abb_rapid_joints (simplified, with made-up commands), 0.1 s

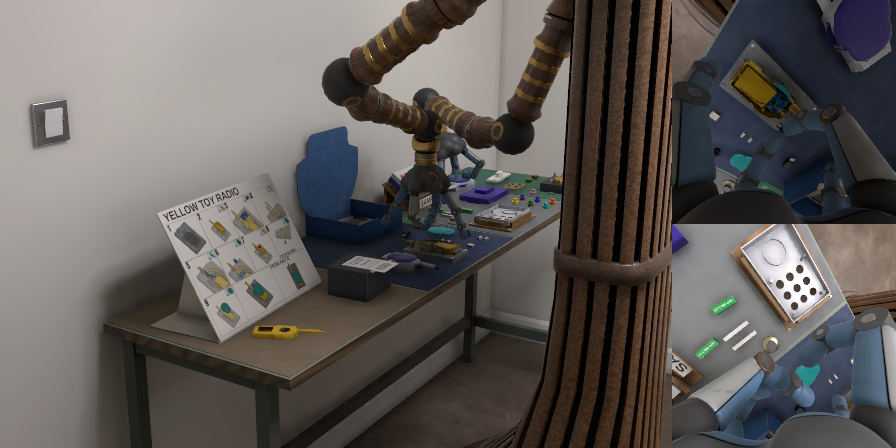R joints -20 17 51 89 -30 -113 -136, 500 -455 102, -35 -11 -93, -18 98 -5, 82, tips 0 35 122, 35 0 132, 0 136 163, -34 0 132. L joints 4 58 -111 87 57 -71 5, 455 -157 68, 0 0 -100, 1 100 0, 6, tips 0 12 163, 116 0 177, 0 -13 163, -123 0 175. Torso joints 565. Base. Camera -669 1949 783, 53 -80 -28, -83 -56 -1
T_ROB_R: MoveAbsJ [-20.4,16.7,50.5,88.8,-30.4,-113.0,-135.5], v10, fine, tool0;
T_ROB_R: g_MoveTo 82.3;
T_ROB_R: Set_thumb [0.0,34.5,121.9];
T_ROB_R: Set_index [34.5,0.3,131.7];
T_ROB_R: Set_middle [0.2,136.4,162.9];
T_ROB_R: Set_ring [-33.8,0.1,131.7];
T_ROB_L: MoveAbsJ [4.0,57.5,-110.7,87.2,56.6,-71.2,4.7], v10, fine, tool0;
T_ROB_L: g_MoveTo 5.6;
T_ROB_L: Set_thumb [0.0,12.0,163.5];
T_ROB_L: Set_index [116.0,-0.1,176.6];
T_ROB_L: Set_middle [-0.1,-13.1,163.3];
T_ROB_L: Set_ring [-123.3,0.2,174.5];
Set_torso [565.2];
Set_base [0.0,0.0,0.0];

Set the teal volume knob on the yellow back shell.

T_ROB_R: g_MoveTo 82.6;
T_ROB_R: Set_thumb [0.0,34.6,121.8];
T_ROB_R: Set_index [34.6,0.3,131.6];
T_ROB_R: Set_middle [0.2,136.8,162.7];
T_ROB_R: Set_ring [-33.9,0.0,131.6];
T_ROB_L: MoveAbsJ [4.1,57.0,-110.9,86.5,56.2,-70.8,4.7], v30, fine, tool0;
T_ROB_L: g_MoveTo 0.0;
T_ROB_L: Set_thumb [0.0,2.1,155.5];
T_ROB_L: Set_index [116.2,-0.1,176.3];
T_ROB_L: Set_middle [-0.1,1.1,152.2];
T_ROB_L: Set_ring [-129.4,0.0,170.1];
Set_base [0.2,-0.1,0.0];
